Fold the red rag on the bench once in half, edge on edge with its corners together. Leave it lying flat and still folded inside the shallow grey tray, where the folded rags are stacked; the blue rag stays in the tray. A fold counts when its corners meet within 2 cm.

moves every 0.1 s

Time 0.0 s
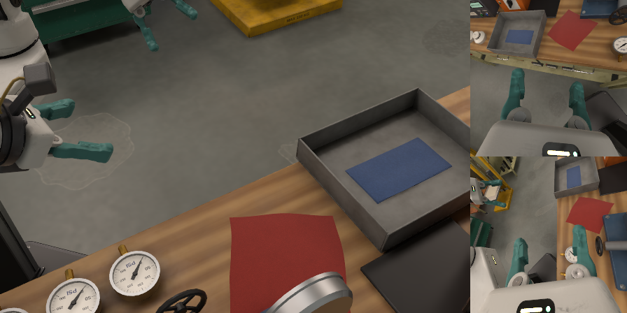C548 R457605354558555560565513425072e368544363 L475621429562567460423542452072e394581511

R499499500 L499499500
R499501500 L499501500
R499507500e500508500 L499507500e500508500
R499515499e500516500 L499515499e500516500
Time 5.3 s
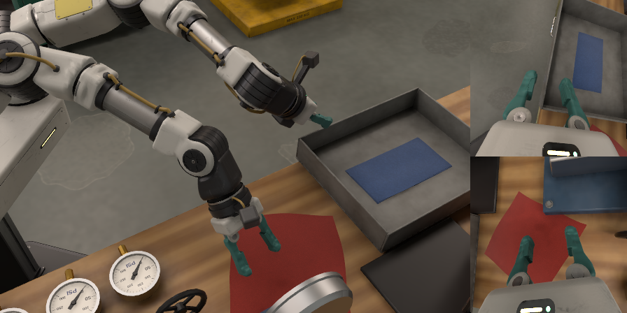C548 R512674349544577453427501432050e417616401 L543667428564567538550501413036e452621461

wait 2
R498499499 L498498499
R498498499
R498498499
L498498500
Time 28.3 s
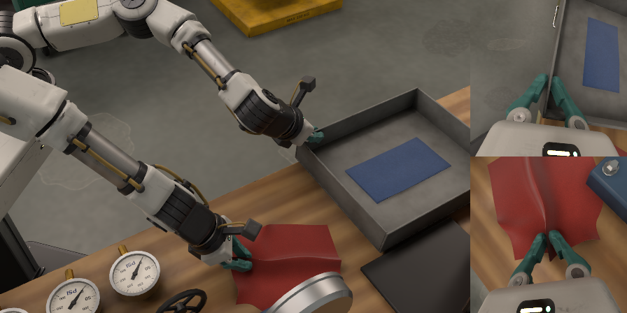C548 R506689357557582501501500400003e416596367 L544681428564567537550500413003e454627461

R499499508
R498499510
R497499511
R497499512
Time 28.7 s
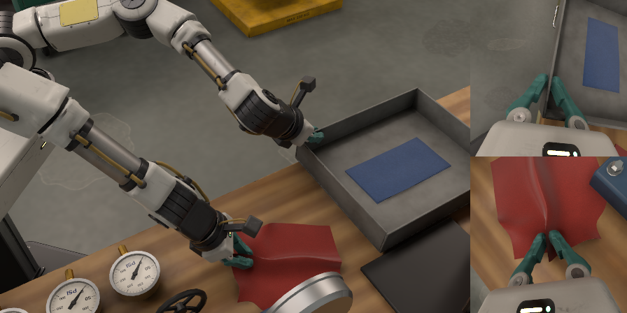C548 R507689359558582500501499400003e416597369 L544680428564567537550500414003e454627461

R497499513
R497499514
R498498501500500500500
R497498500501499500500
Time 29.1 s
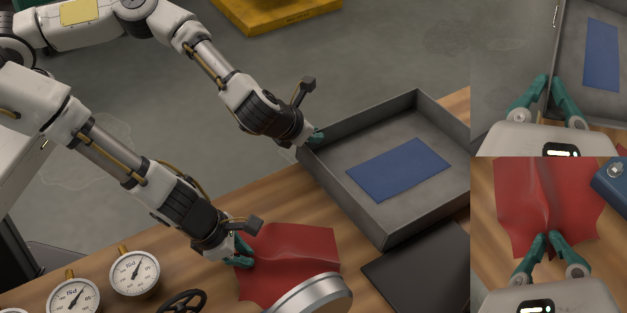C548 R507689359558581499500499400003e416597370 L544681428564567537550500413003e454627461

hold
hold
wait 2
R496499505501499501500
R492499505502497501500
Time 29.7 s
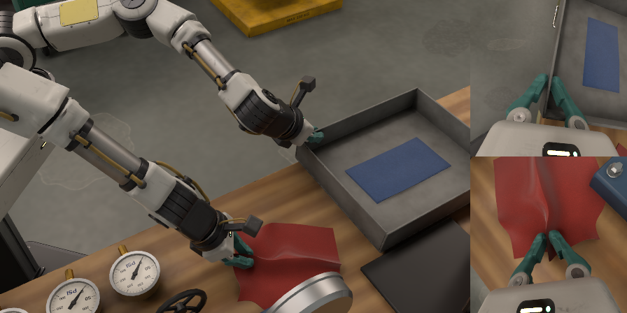C548 R507689359558582500501499400003e416597368 L544681428564567537550500413003e453627461

R489499504502495501500
R487499503502494501500
R485500502501492501500
R484499501501491501500
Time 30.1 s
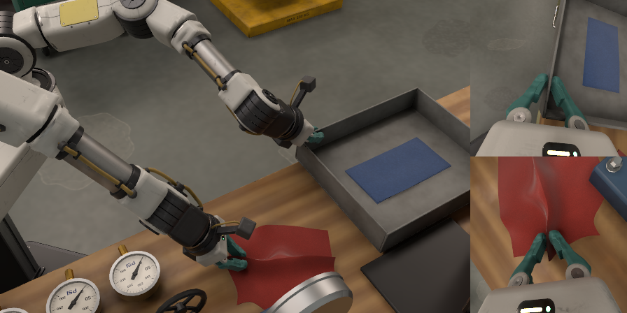C548 R504689357558581504508500400003e414594362 L544681428564567537550500414003e453627461

R483499501502491501500
R488499503
R494499507502499502500
R499500511501503502500 L498499502
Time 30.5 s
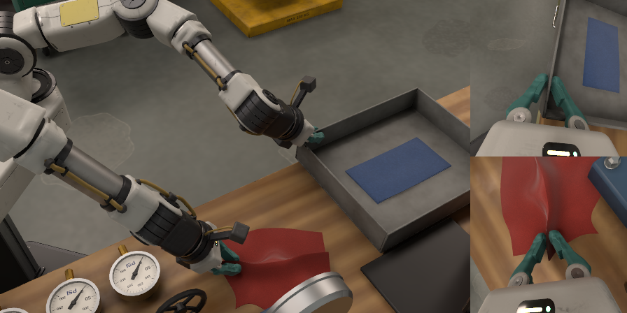C548 R501689356557581509514500401003e413593357 L544681428564567538550500414003e453626461

R502499513501506501500
R504499514501507501500
R506499514501508501500
R507499514500508501500
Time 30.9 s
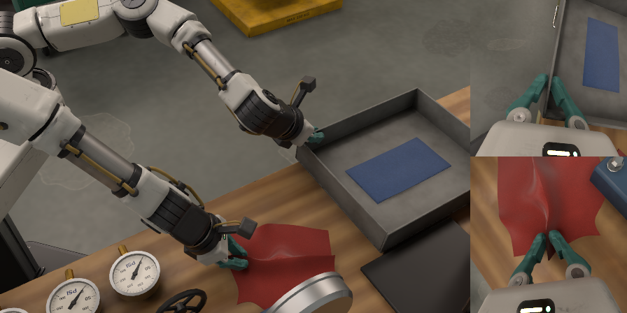C548 R505689358558582503504500400003e415595366 L544680428564567537550500413003e453626461

R507499514500507501500
R504499514501506501500
R502498512
R496499510501498500500
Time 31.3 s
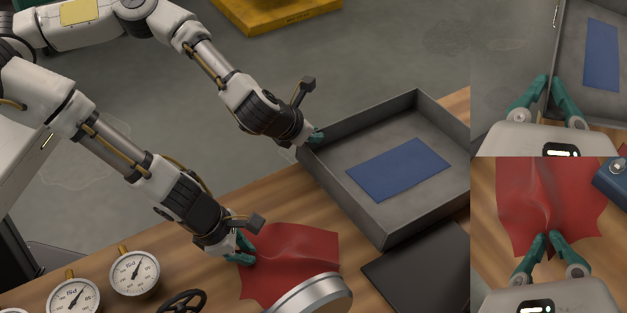C548 R508689360557582497494500400003e417598374 L544681428564567537550500413003e453626461

R489499507501494500500 L498499501
R487498505502493500500
R488499506502493501500
R491499507
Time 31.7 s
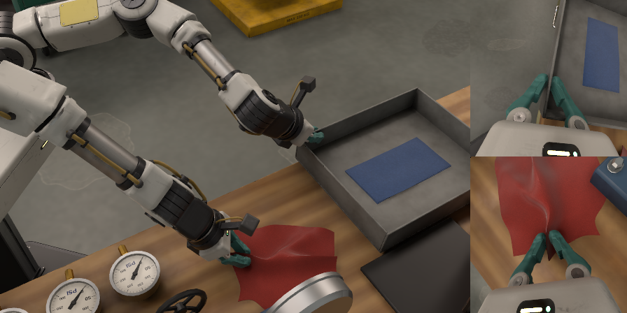C548 R505689359558581500502499400003e415595368 L544681428564567537550500414003e453626461

hold
R495499509502498501500 L499499502
hold
hold
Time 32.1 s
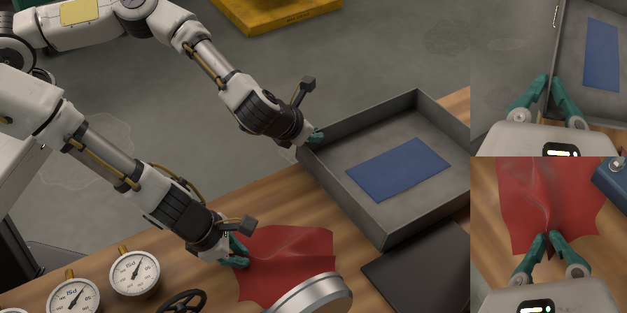C548 R505689359558581502503500400003e415595367 L544681428564567537550500414003e453626461

hold
R494499510
R493499511
hold
R494499512502499500500
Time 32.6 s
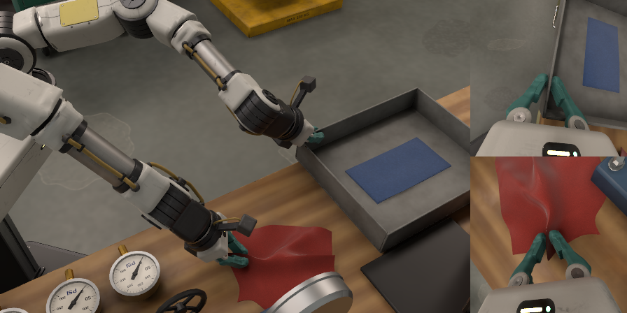C548 R505689359558581501503499400003e415595367 L544681428564567538550500414003e453626461

R494499512502499501500
R493499512 L498499502
hold
R493499513
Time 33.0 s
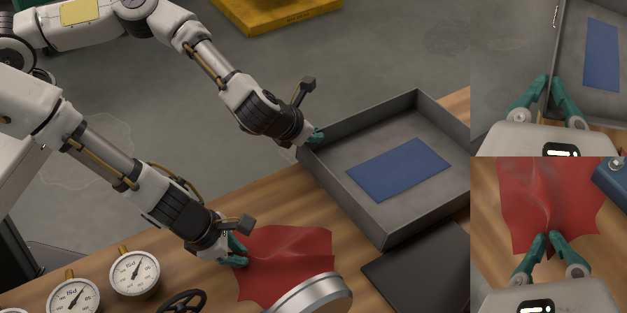C548 R505689359559581501503499400004e415595367 L544681428564567538550500414003e453626461

hold
R493499513
hold
R493499513502498501500
R492499513
R492499513502498502500
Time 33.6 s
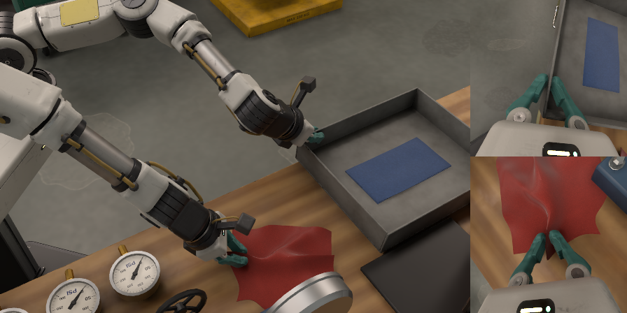C548 R504689360559581501503499400004e414594366 L544681428564567538550500414003e453626461

hold
R494499513502499501500
R493499514
R493499514502498502500
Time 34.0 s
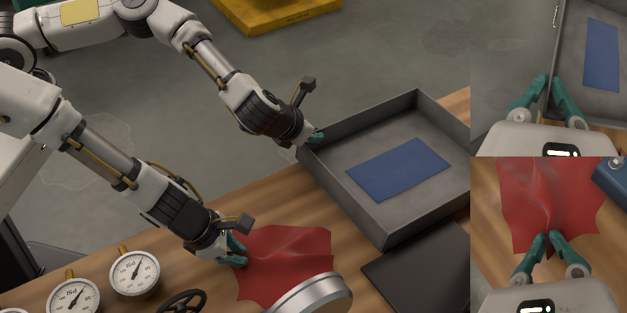C548 R504689360559581501502499400004e414594367 L544681428564567538550500414003e453626461

R493499513
hold
hold
R496500515502501502500
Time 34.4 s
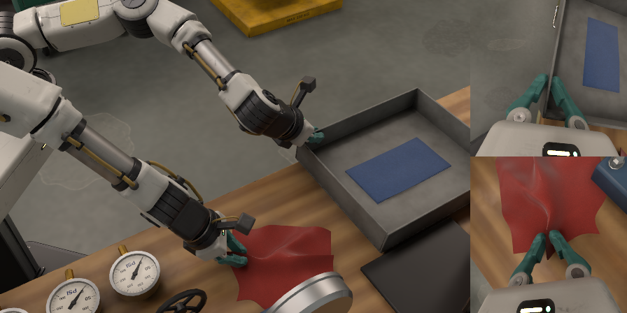C548 R504689359558581501503499400004e414594367 L544681428564567538550500414003e453626461

R499500516502504502500
R502499518502507502500
R504499519502508501500
R505499519502509501500
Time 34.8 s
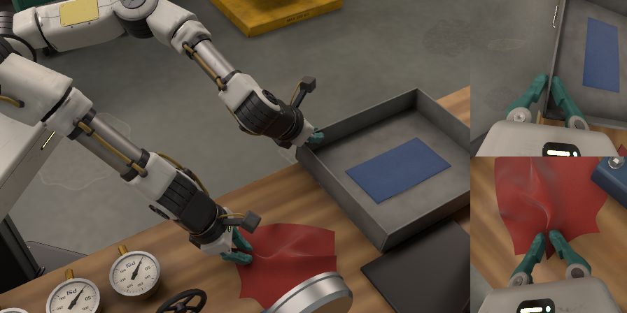C548 R507689361558582495492499400004e416597376 L544681427564567538550500414003e453626461

R507499518502510501500
R508499518501510501500
R509499518501510501500
R509498517502510501500 L499499502
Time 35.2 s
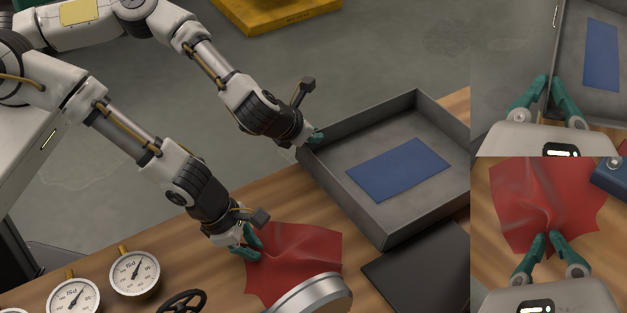C548 R511690362555582486476499403004e417605389 L544681427564567537550500413003e453626461

R510498516502510500500
R511499516501509500500
R511499516501509500500
R510499515502508500500
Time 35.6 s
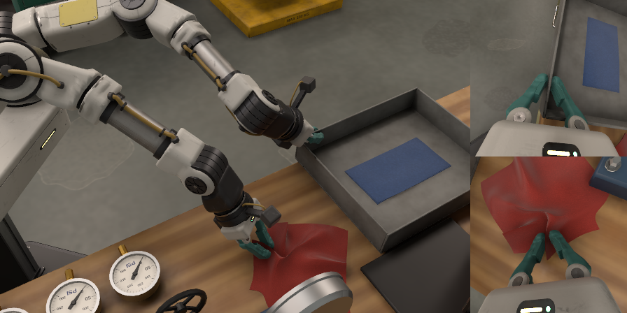C548 R516689363552582477461498408004e419615395 L544681427564567538550500414003e453627461

R508499515502506499500
R505498514502503499500
hold
L499499503
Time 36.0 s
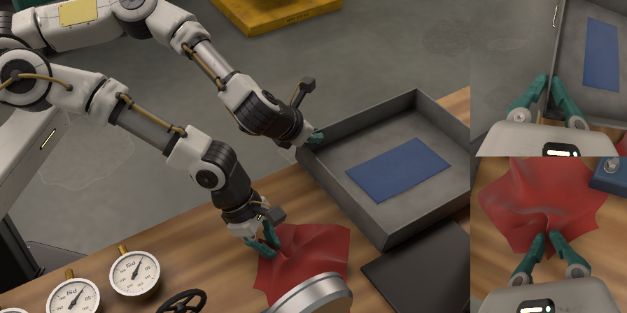C548 R518690363550582473455498411004e420619397 L544681427564567537550500414003e454627461

hold
R499499515
R497499514
R493499514
R490499513
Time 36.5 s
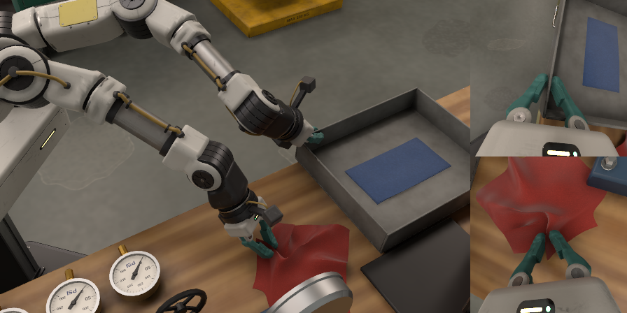C548 R516690363551582473455498411004e420618397 L544681427564567537550500413003e454627461

R487499512
R486499511
R485499510
R485499509
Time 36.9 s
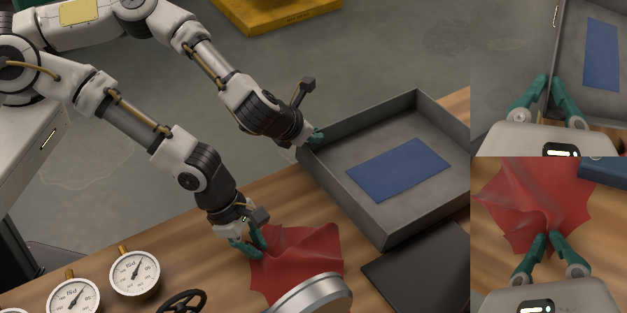C548 R511689363551582473455499410003e417614399 L544681427564567537550500413003e453627461

R485499508
R485499507
R484499506
R484499504 L499499503
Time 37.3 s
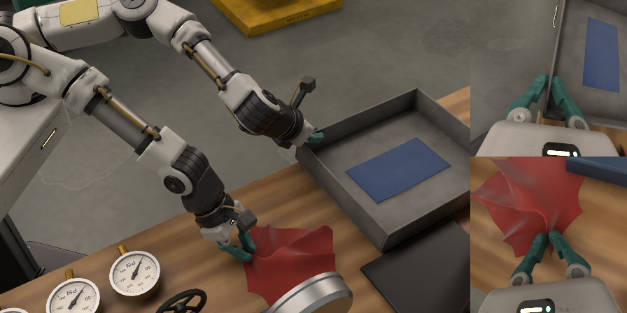C548 R507689361552582474455499410003e415609398 L544681427564567537550500413003e453626461

R484500503
R486500504
R487500505
R490500506
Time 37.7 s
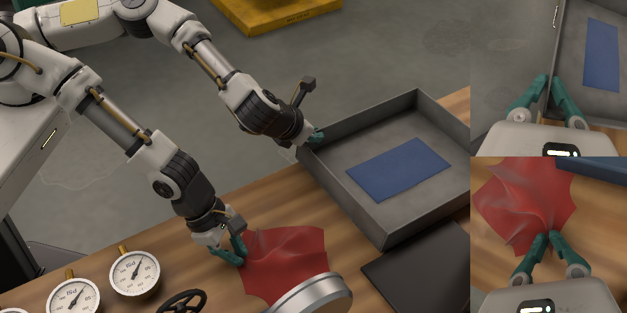C548 R503689359552581474455500410003e413606397 L544681428564567537550500413003e453626461

hold
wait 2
R493500510501499501500
R492500512501499500500
R492500512501499501500
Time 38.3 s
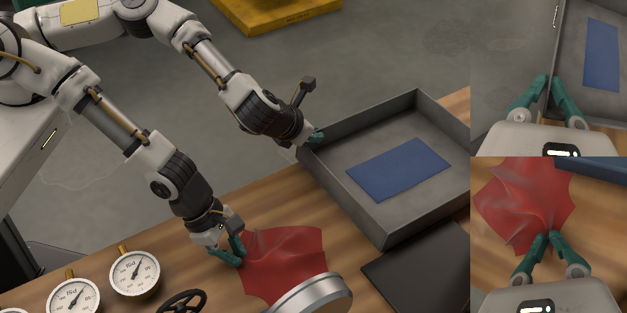C548 R503689359553581474456500410003e413605397 L544681428564567537550500414003e453626461

R493500513
R495500514 L498499501
R496500515502499502500
R499499517
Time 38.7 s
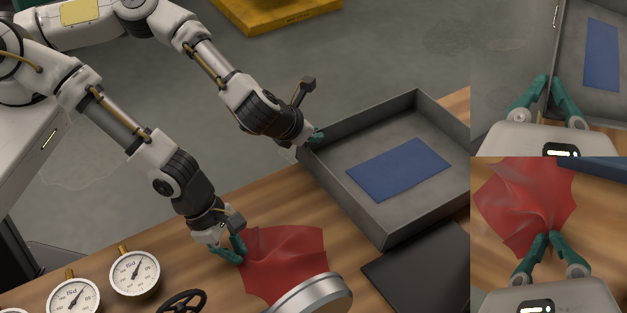C548 R504690360552582474455499410003e413606398 L544681428564567538550500414003e453626461

R501499518
R502499518
R503499519
R504499519
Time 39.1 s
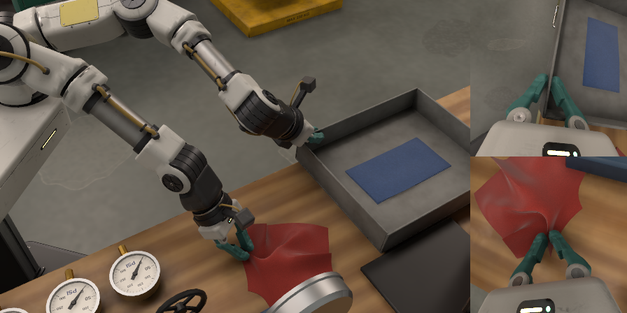C548 R507690362551582473455499411003e414609400 L544681427564567538550500414003e453626461

R504499519
R503499519
R502499519
hold
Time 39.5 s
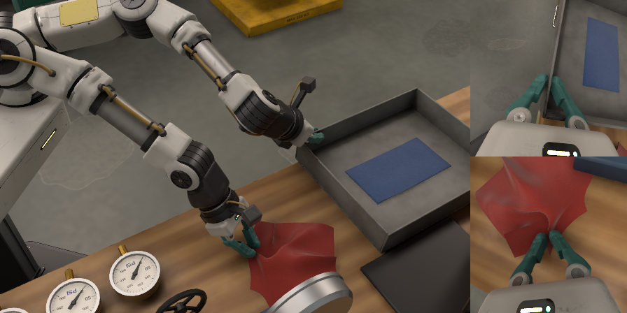C548 R509690364551582473455499411004e415612400 L544681427564567538550500414003e453626461

hold
R497499517
hold
hold
hold
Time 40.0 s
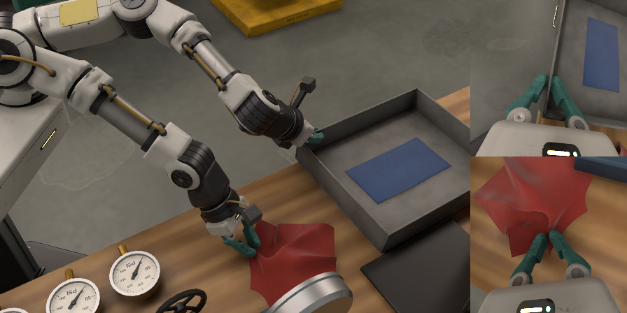C548 R509690364551582473455499411004e415612401 L544681427564567538550500414003e453626461

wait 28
R496499517
R496499518
R496499519
R496499520
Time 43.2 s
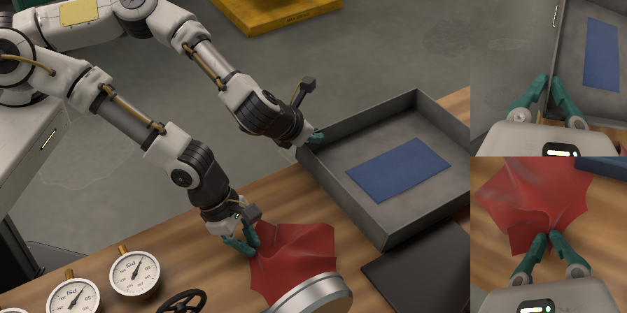C548 R509690364551582473455499411004e414612401 L544681427564567538550500414003e453626461

R495498520
hold
hold
R498497504
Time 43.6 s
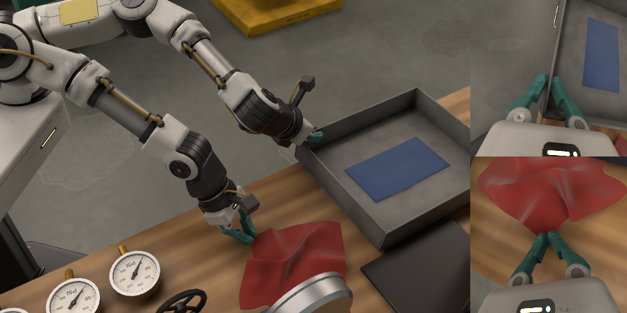C548 R508689369551582475456500410000e413612402 L543681428564567537550500414003e453627461

R500500498
R500500496
L499499498
L499499501
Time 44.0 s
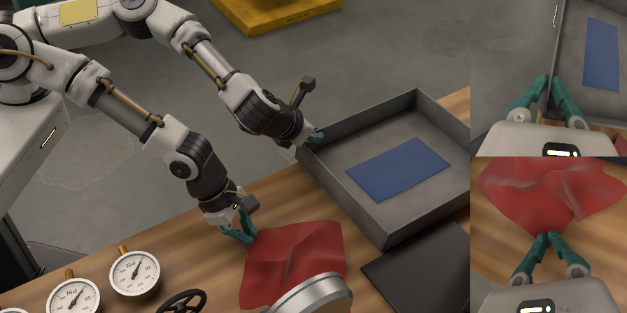C548 R508689369551583475456500410000e414612402 L544681428564567537550500413003e454627460

R499499500 L499499500500500500514
R499493500 L498499501
R498485500500500500512 L499499501501500499518
R493478496500496499500
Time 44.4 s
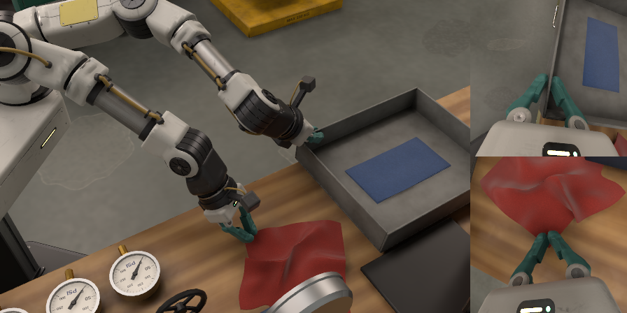C548 R508687369551583475456500410000e413611402 L544681428564567538550500413003e454627460

R486476491500490499526 L499498500500500500500
R480479486500485498500 L498488499
R476484484500482498540 L498475498
R474487483500481498530 L496469495500505501500
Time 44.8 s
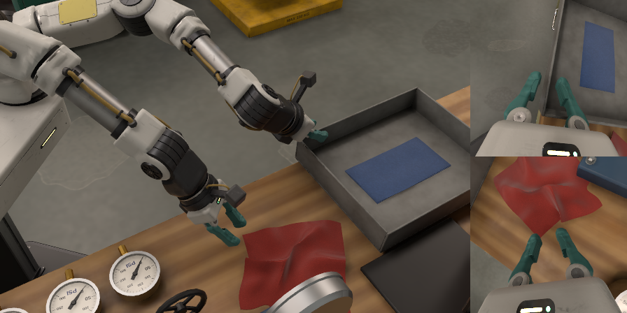C548 R501679365557581485474501403037e407594391 L544676428564567537550500413024e453625461

R475488484500481498513 L493470489500511503505
R478488486499483498500 L491479485499515503500
R482489488499486498500 L490488482499518504500
R489493493500491499500 L489494482500519504500
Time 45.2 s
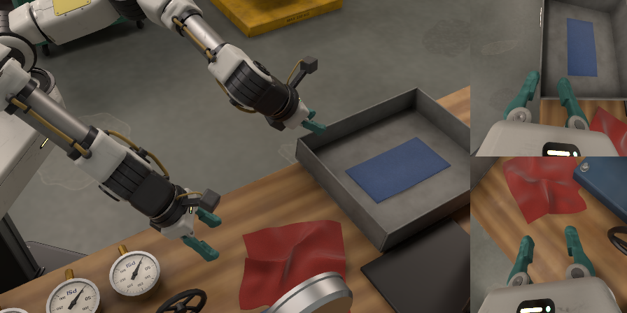C548 R492674359561579498498499400050e400583370 L541667422567570524532501405029e450619465

R495497497 L489496482500519504505
R498500499501499500500 L489496481499519504500
R499500500 L489496482499519504500
L488495481499520504500
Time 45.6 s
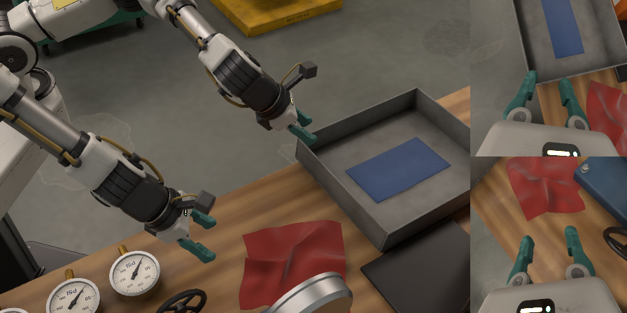C548 R491673358562579501502500400050e399582367 L536666414567574505505502400034e449617470

L488495481499520504505
L489495482499519504500
L488496481499519504500
L489498481500519504500
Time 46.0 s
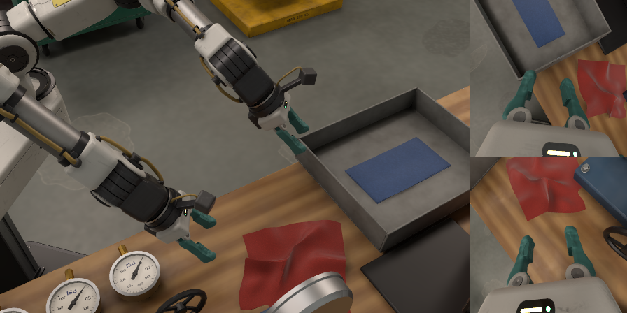C548 R491673358562579501502500400050e399582367 L532664406562577486477501403039e448617473

L490500479501519503504
L491502476501520503500
L491504475501519502503
L492506475502519502500
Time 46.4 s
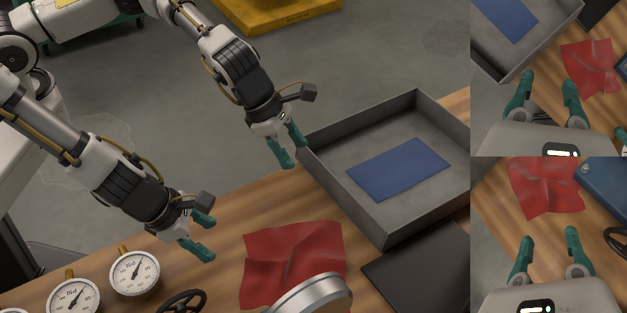C548 R491673358562579501502500400050e399582367 L528665397552580471451501413046e449621471

L492506474502519502500
L492506474502520502500
L491506475502519502504
L491506475502519502500
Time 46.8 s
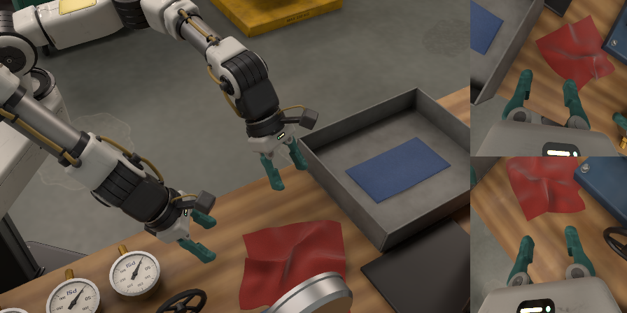C548 R491674358562579501502500400050e399582367 L525668386540583461428502430050e452626466

L492506475501519502500
L492506475501519502500
L491505475502519501504
L491506475502519501500
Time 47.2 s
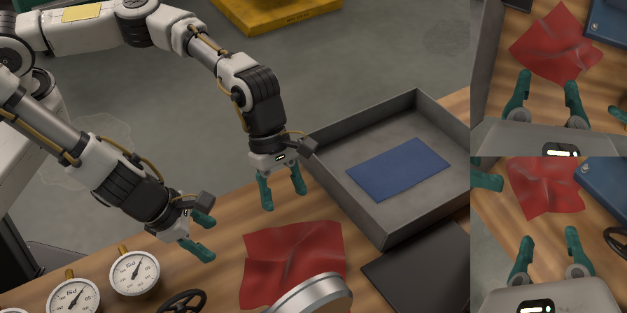C548 R491674358562579501502500400050e399582367 L522671376526585454412501453054e455631457

L491507476502519502500
L493512481502515501500
L495519487501511500500
L497515493500506500500
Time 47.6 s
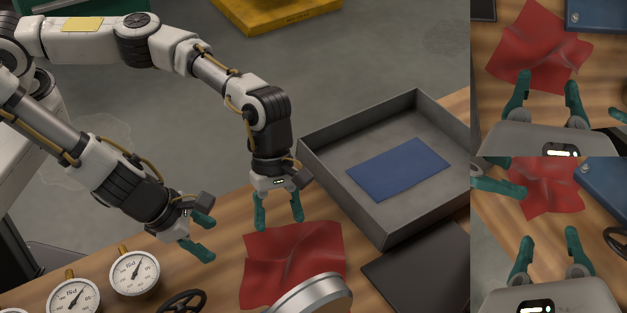C548 R491674358562579501502500400050e399582367 L520675368514587452404500472054e455636446

L498507498
hold
hold
hold
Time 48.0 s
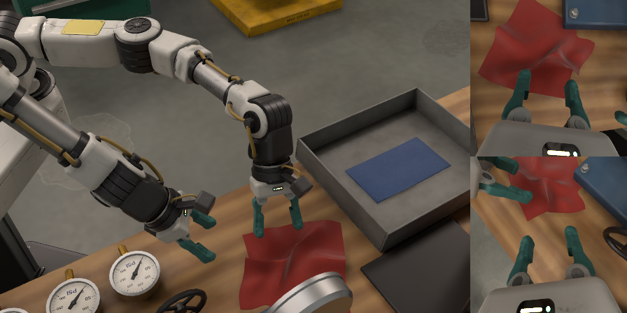C548 R491674358562579501502500400050e399582367 L520679367512587451403500476054e455637445

hold
hold
L499498502
hold
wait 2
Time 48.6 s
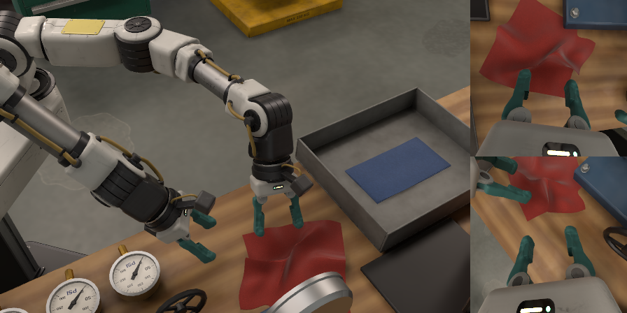C548 R491673358562579501502500400050e399582367 L520678367512587451403500476054e455637446

L498508499
L498516498
L498522498
L499522498
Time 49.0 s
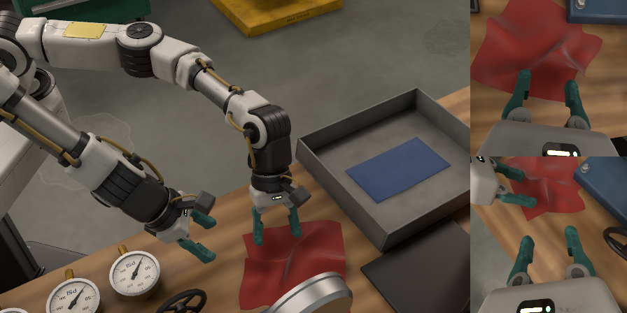C548 R491674358562579501502500400050e399582367 L520686366512587451403500476054e455639445

L499518499
L498512501
L496505504500501500500
L494501506500504500503
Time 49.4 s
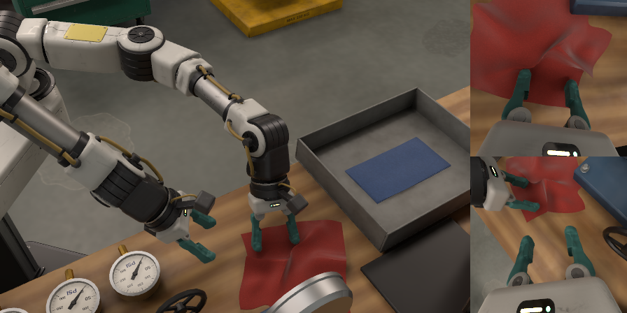C548 R491673358562579501502500400050e399582367 L519690367512586451403500477054e455642446

L491501507500506500500
L490501509500507500500
L489501510501507500500
L489501511501507500500
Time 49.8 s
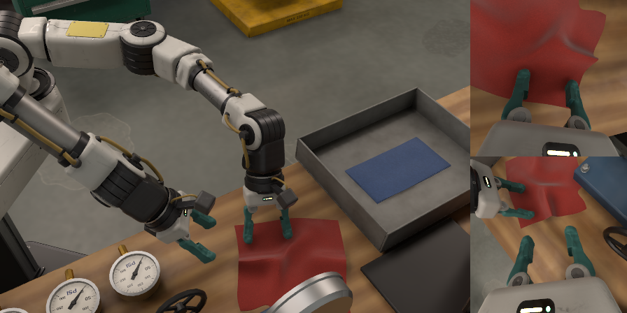C548 R491674358562579501502500400050e399582367 L516690370508586450401500485057e456642451

L490501509500507500500
L492501507500506500500
L495501504
hold
